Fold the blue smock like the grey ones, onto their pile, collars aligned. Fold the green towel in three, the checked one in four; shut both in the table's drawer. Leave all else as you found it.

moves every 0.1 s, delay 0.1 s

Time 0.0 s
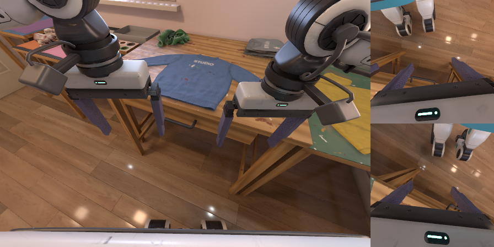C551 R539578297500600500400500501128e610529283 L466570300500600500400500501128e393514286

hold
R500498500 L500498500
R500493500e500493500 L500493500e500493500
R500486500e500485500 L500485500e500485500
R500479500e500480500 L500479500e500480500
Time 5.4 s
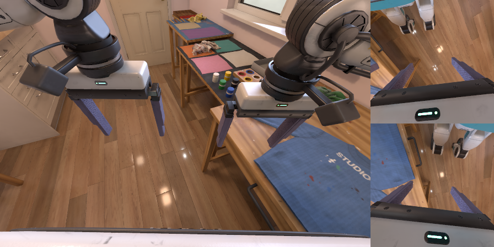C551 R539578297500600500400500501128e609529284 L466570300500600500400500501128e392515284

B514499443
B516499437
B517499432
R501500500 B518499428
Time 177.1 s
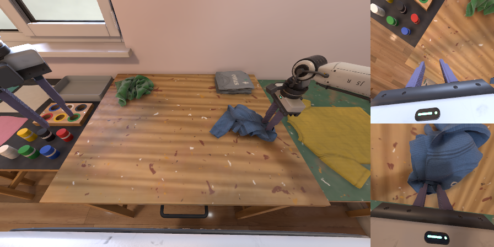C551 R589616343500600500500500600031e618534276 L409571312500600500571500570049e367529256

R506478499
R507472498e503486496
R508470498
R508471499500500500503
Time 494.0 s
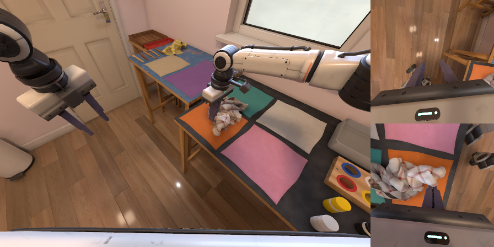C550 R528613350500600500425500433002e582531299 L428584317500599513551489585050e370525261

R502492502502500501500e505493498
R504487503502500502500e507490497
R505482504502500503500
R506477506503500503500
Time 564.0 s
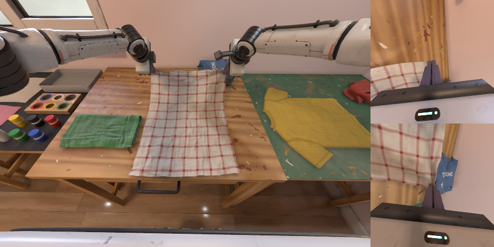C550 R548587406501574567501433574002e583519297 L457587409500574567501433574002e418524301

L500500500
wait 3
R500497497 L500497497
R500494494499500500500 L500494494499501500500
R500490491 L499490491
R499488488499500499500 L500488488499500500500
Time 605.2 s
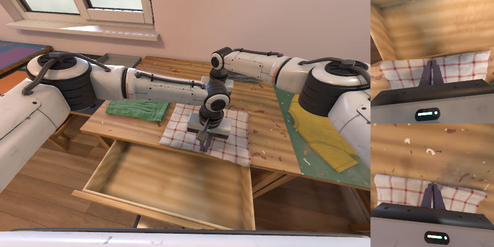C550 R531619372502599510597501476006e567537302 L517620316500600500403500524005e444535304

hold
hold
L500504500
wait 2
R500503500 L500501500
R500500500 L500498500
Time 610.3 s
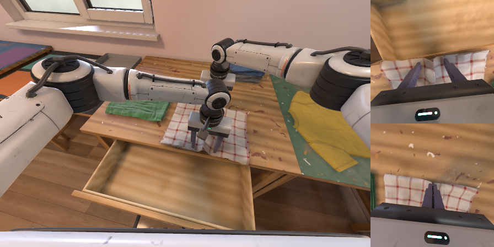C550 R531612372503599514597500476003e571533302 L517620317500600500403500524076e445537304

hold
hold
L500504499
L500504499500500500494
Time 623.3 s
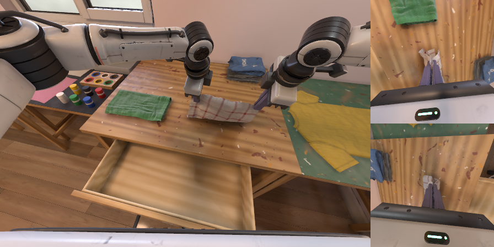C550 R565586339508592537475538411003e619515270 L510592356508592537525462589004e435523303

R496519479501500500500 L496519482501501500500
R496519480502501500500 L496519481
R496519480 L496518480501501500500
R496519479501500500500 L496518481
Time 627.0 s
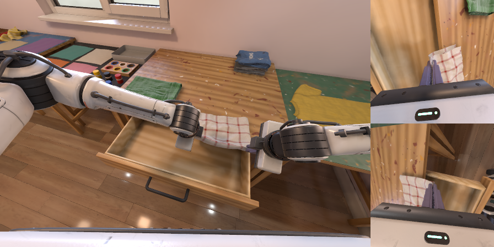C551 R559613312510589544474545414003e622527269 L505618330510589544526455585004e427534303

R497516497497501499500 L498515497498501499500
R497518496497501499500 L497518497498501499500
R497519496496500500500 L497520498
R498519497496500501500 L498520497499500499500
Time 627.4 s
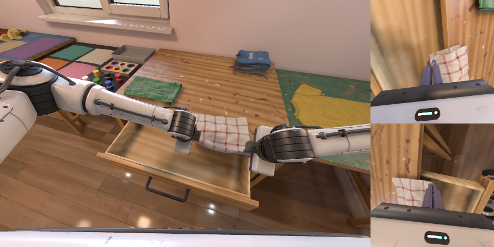C551 R558620310511591539474541412003e620530273 L504625329511590541526457587004e426538303

R498519497 L498519497499500499500
R498519498498500501500 L498520499499500500500
R498520498498500501500e495505507 L499520499
R499520498498500501500e495506506 L499519497e502508499
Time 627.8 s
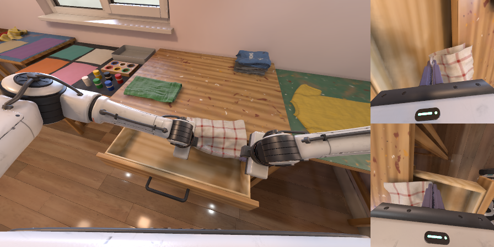C550 R557628309510593535474537411003e618534275 L503634328512591540525458587004e425543302

R498518496497500501500e495509504 L498518496499500500500
R497517493496500501500 L498517493
R497515490496500501500 L497515490499500501500
R496512487495500502500 L495513487499501501500
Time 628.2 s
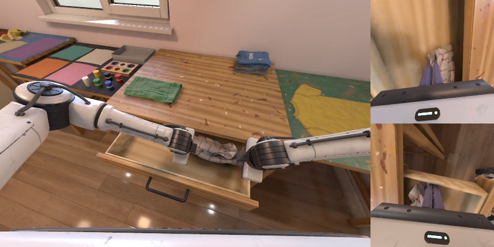C551 R556638306509595530473531409003e616538278 L502643325511592539526460588004e426549301

R495509484495500502500 L495509485
R495507483494500502500 L495506483499500500500
R494504481494500501500 L494503482
R494503480494501501500 L494501482499500500500
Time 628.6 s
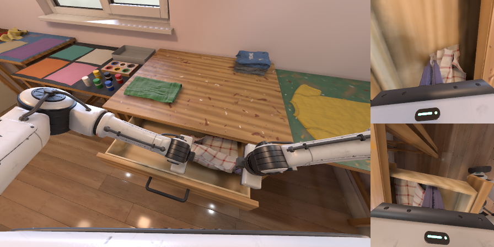C550 R554641300507597523473524407003e615540278 L500646319511592538526461588004e425551301

R494502480495501502500 L494501481499500501500
R494502480495500502500 L494501481499500501500
R495502482495500501500 L495500483
R496502486496500501500 L496500486499500500500
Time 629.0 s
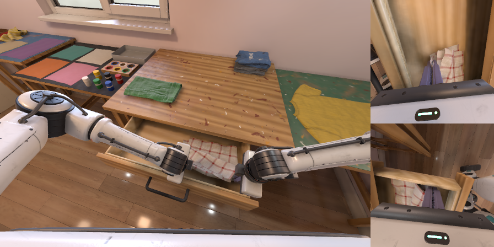C550 R551642291505599516472516405003e615541278 L497646311511592537526462589004e423553300

R496501490497500501500e498500502 L497500490
R498501492498500501500e498498502 L498500494e500498501
R499500496e499498501 L499500497
R500500499499500500500
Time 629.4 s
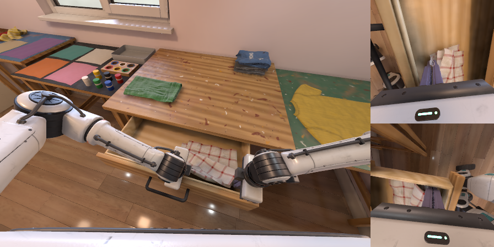C551 R550642287503599512472512405003e615541278 L496645307511593536526462589004e423553300

hold
hold
hold
R500498502501500500500 L500499501
R501496504 L501497503499500500500
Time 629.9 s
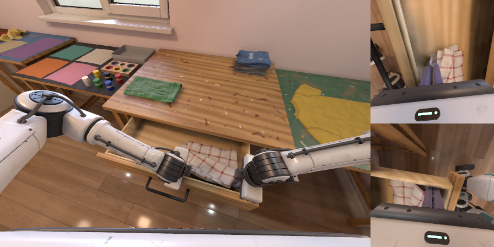C550 R550642287504599511472512405003e615541279 L496646307511593536526462589004e423552300

R502493506502500500500 L502494506
R503491508502500499500 L503492508499500501500
R504489511503500499500 L503491510
R504487514503500499500 L503490512499500500500
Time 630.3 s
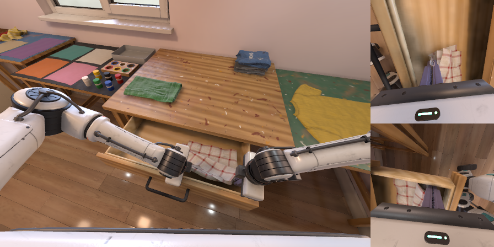C550 R551639290504599514472515405003e615539278 L497643309510593535526464589004e423551301

R504486514503500499500 L504489512498501500500
R504486514504500499500 L504488513
R505487513504500499500 L504488512499500501500
R505487513503500499500 L504487512499500501500
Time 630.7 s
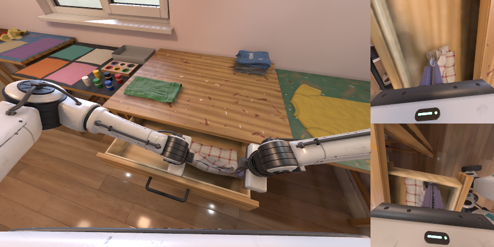C551 R552633296505598519473520406003e617536276 L499639314510594533527466590004e423547301

R504487513502500499500 L505487513498500500500
R504487514503500499500 L505488513
R504487514503501499500 L504487513499500500500
R504486514503500499500 L504487512499500501500
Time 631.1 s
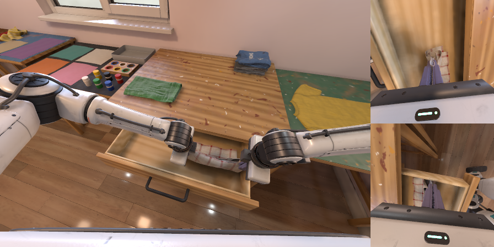C551 R554627302507597523473524407003e618532275 L501633320510595531527468591004e424543302

R504486513 L504487512498500501500
R504487512 L504487512498500501500
R504487512 L504486511497500501500
R504486512499501500500 L503486510497501501500
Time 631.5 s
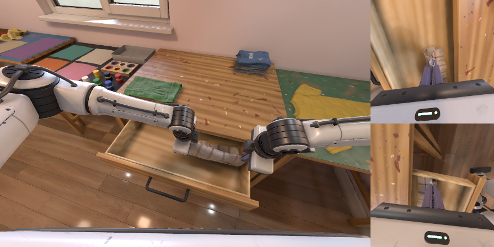C551 R556621307508596526473527407003e619529273 L502627325508596528527470592004e425539303

R503487510 L502488510497501501500e503489501
R502490508499500501500 L502491508498500501500e504491501
R502493506e500493498 L502493506498500501500
R502495505499500500500 L502495504
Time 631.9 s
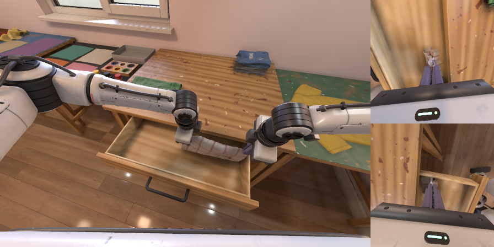C551 R557616312507597524473525407003e620527272 L503622329507597524528475593004e427536303

L500497502499500500500
hold
R500500500
hold
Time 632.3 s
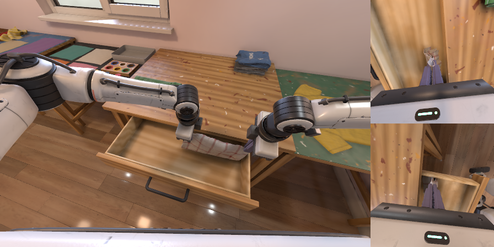C551 R558615313507597523473525407003e620525272 L504621331507597523528476593004e428535303

hold
R499502498 L499502498
R498504495 L499504496501500500500
R498506493 L498507493502500499500
R498508491 L497508491502500499500
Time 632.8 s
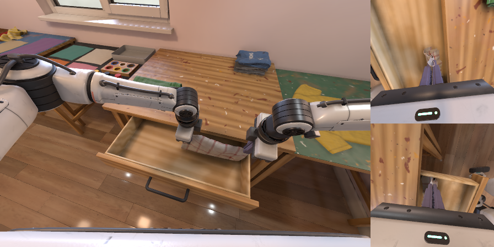C551 R557616312507597524473525407003e620525272 L503622329507597524528475593004e427535303

R496511488 L497510489503500499500
R496512486500500501500 L497512487503500499500
R496513485499500501500 L496513486503500499500
R496514485 L496513486503500499500
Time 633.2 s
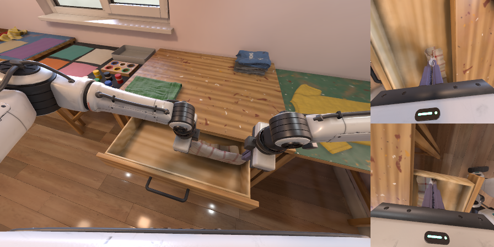C550 R556621306506597523473524407003e619529273 L502627323509595529527470591004e425539303

R495514485498500500500 L496513487503500500500
R496514486498500501500 L496514487503500500500
R496514486498500501500 L496513487503500499500
R496514486498500501500 L496513487502500499500
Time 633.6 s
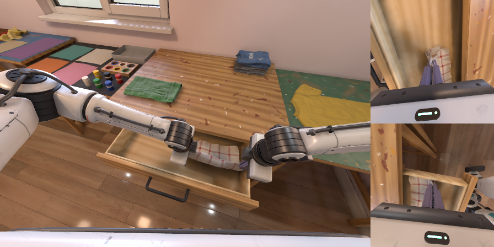C551 R554627300506598521472522406003e619531274 L500633318510594533527466590004e424542302

R495514486497500501500 L496513487502500499500
R495514486497500501500 L496513488502500500500
R496515486497500501500 L496512488502500500500
R496515486497500501500 L497511489502500500500
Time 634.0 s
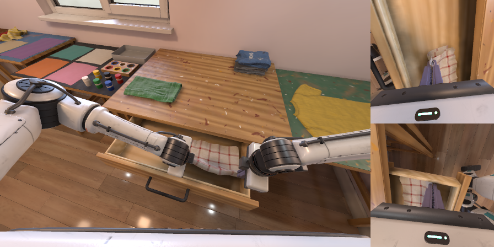C551 R552633294505598517472518406003e617535276 L499638313510593536526463589004e423546301

R496515487497501501500e494508505 L497511489
R496515487496500501500e495506505 L497511489501500499500
R497513488497500501500 L497510490e501505499
R498511490498500501500 L497508492501500500500e502505499
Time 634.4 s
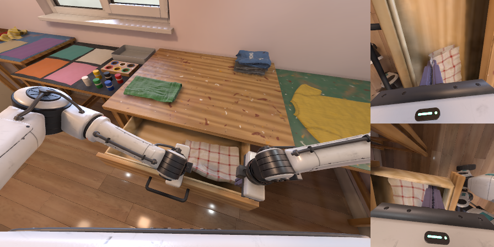C551 R550640287503599512472512405003e615540278 L497643307511592538525460588004e423551300

R498508493498500501500 L499505494e501505499
R498506495 L499504496e501504499
R499503498499500500500 L499502498e500501500
hold
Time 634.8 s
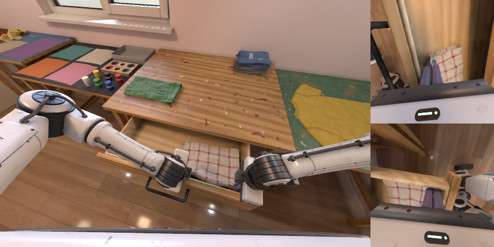C550 R550643285503599510472510405003e615542278 L497645306511592539525460588004e424552300

hold
hold
L500500500499500500500
R500500500499500500510 L500500499498500501510
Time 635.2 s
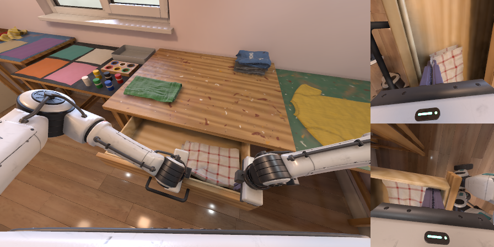C550 R550643285503599510472510405003e615541278 L496645306511592538525460588004e424552300

R500500499499500500505 L500500500496501501504
R500500499498500501507 L500500499494501502509
L499499499492500502500
R500500500498500501507 L499499498490500503514
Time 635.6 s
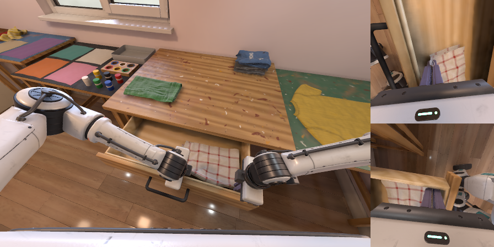C550 R550643285502600508472508404006e615541278 L496645305509595530527469591006e424550301

R499500499497500501500 L499500497488500504500
R499500499496500501500 L498500494487501504509
R499500498496500501500 L498499493486500504500
R499499498497500501500 L497498492485500504500
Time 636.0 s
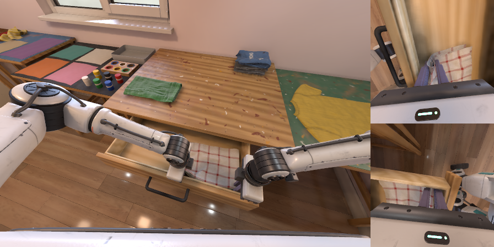C550 R549643284500600502472502404013e615540278 L495645303503599511528489595021e425548301

R500492498498500500500 L497491493485500504500
R501485499499500500503 L497484494487500504500e503490502
R500479501 L498479497492500502500
R500477503499500500505 L498477501497500501503
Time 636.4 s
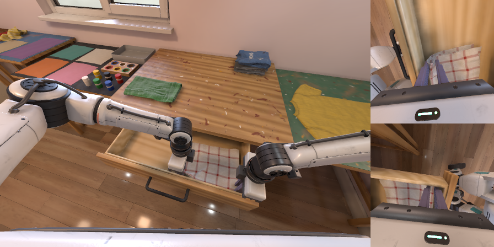C550 R549638284500600501472501404013e617537277 L494639301498600492529508596021e425545302

R500477504499500500500 L497476503500500500500
R500477505 L497476505502500500505
R500478507501500500500 L497477508504501499500
R500480509501500499503 L495479511505503499504
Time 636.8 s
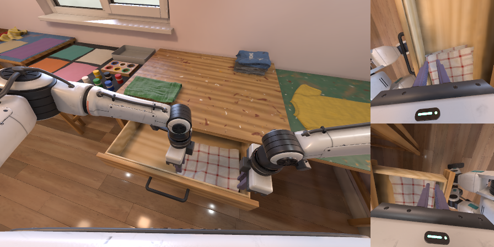C550 R549628286500600500472500404018e618533275 L493630302498600494529506596026e423541302

R499482511501500499500 L494481513506505499500
R499482513502500499500 L493482515507505498503
R499483514502500500500e498487501 L492482515507505498500e486483495
R499483514502500500500e498489500 L492481515507505498504
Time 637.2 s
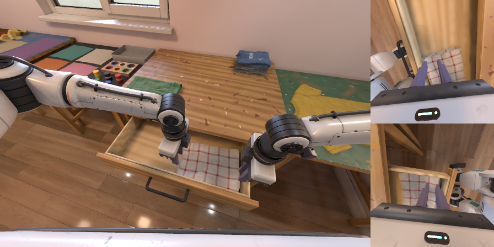C551 R549620291501600503472503404021e618529275 L491621308501600504535496594033e418535301

R499484512502500499500e498491501 L493483515507505499500
R499486511502500499503 L493485513506504499500
R499488510 L494487511505504499500
R500490508501500500500 L496489509504503499500
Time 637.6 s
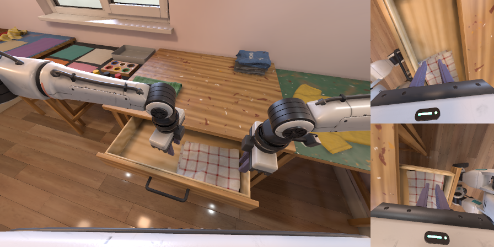C551 R548613296501600506472506404021e617524275 L487614314504599513541486590037e413528299

R500492506 L497492507503502499500
R500495504501500500500 L498494505502502499503
R500498502 L499497502501501500500
hold
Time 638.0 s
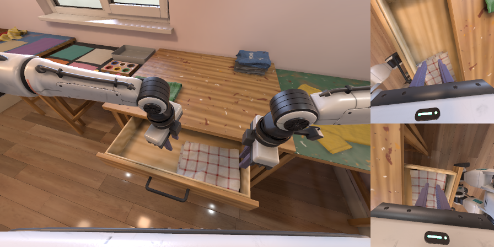C551 R548610298502600507472507404024e617523275 L486610317506598517544482588037e410527298

hold
hold
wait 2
L498499506501502501500
L495498512502504501507
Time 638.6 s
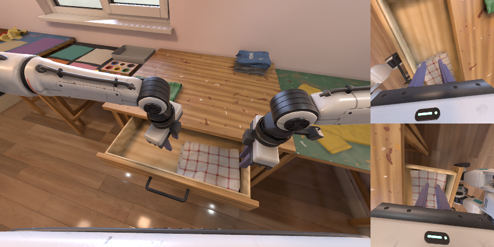C550 R549610299502600507472507404024e617523275 L486610317505598517545482588040e410526298

L492497518503507502500
L489497524504509503514
L486496531505511503500
L484495536506513504516
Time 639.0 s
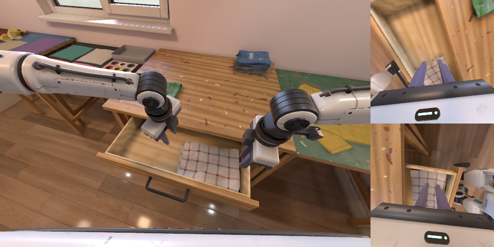C550 R549610299501600507472507404024e617523275 L483609324504598521553480582046e408526297

L483494540507515505500e495494497
L483493542508515505509e493493496
L482493542508516505500e492498496
L482494542508516505508e494500497
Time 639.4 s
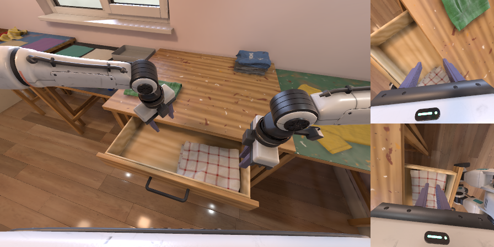C550 R549610299501600507472507404024e617523275 L476607342503595530571477567071e405524296

L482494542508515505500e494500497
L482493542508515505508e496500498
L482494542507516505500e496501498
L482495543508516505506e497503499
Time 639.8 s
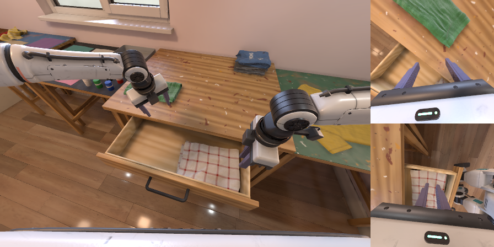C550 R549610298501600507472507404024e617523275 L468604360504592540586477545087e403524295

L483498543508515505500
L485500543508515506505
L488503543508514507500
L489506544509514508504
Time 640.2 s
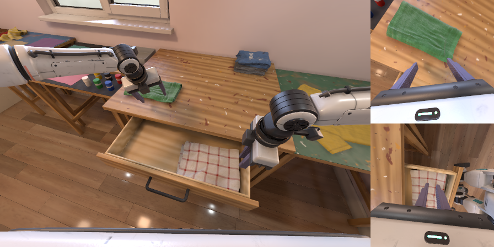C550 R549611299502600507472507404024e617523275 L460603379507587548596481522098e403527295

L489507544509514508500
L489507543508513508505
L490507541508513508500e520514508
L492508538508512507500e522515508
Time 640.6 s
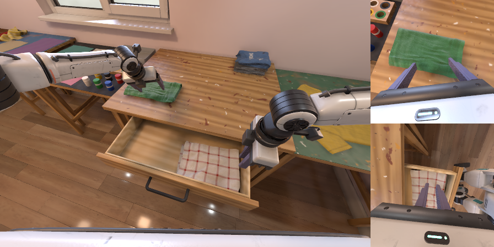C550 R549611298502600507472507404024e617523275 L455606398508582556600491500107e410533298

L495511530506508505500
L497514520504505503500
L500514512
L500512508
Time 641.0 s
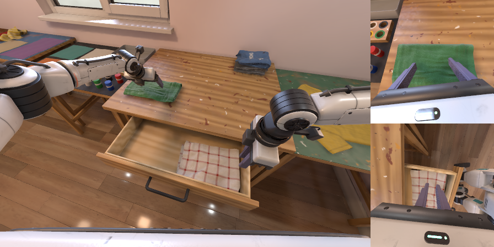C551 R548610298502600507472507404024e617523275 L452610411509578562599500486107e419540301

L501507504
hold
hold
hold
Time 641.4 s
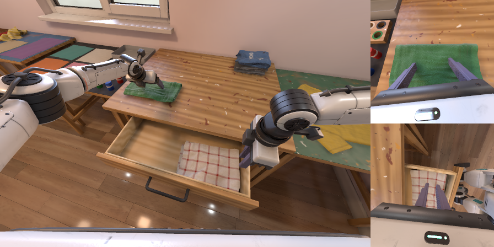C550 R549610299502600507472507404024e617523275 L452614413509578562599500485107e422543302

L500501500
L500503500
L500505500
L501505500
L500505499
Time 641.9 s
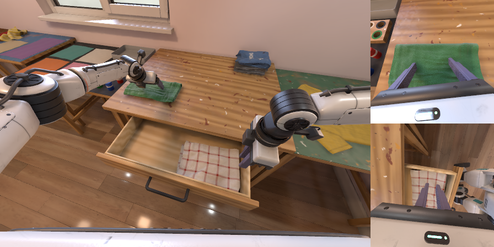C550 R549610299502600507472507404024e617523275 L452615413509578562599500485107e423544302

hold
hold
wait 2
L500503500
L501503498
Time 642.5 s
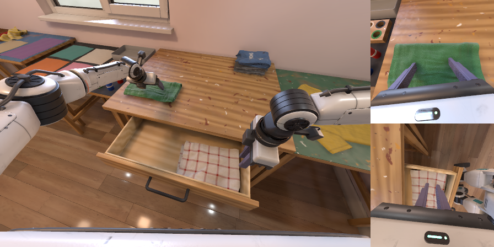C550 R549610299501600507472507404024e617523275 L452615413509577563599500485107e423544302

L502503496
L503503493
L505502489
L507503486
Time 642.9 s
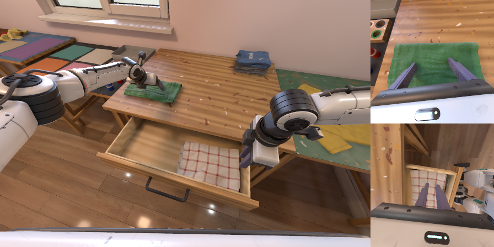C550 R549610299501600507472507404024e617523275 L452615412509577563599500486107e421543301

L507503483
L508503481
L509503479
L510503478
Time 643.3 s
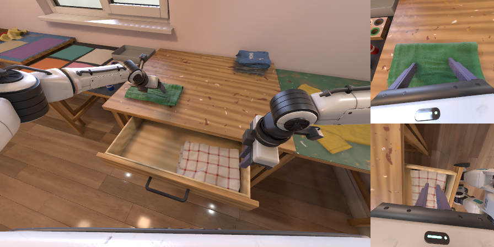C550 R549610299501600507472507404024e617523275 L455615406509577563599500486107e415540300

L510503478
L511503478
L510503478
L510503478
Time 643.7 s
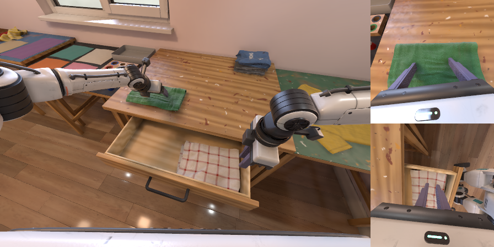C550 R549610299501600507472507404024e617523275 L460615397509577563599500486107e410537299

L510503478
L510503478
L510504478
L510503478
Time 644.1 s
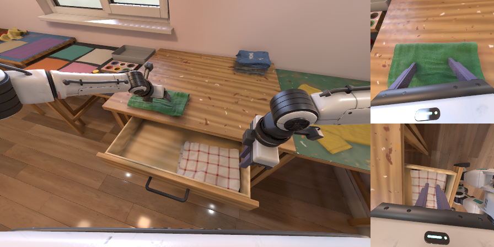C550 R549610299501600507472507404024e617523275 L464616388509577563599500485107e407536297

L510503477
L510504477
L510503478
L510503479
